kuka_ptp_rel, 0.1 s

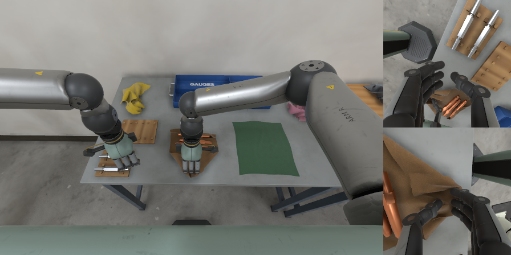R joints 85 9 -110 97 -70 5 -1, 393 1 27, -21 0 -98, -98 3 21, 16, tips 0 -19 145, 23 15 147, 0 15 146, -23 15 146. L joints 105 50 -115 133 -73 -2 12, 379 223 131, -1 -1 -100, 93 36 -1, 12, tips 0 16 145, 23 -14 146, 0 -14 147, -23 -14 147. Torso joints 819. Base. Head 0 54. Camera 128 1 675, 58 0 -81, 0 -100 0

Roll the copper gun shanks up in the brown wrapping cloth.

R: PTP_REL {A1 -0.02, A2 0.20, A3 0.13, A4 0.80, A5 -0.09, A6 -0.27, A7 0.56}
R: GRIP(12.4)
L: GRIP(11.9)
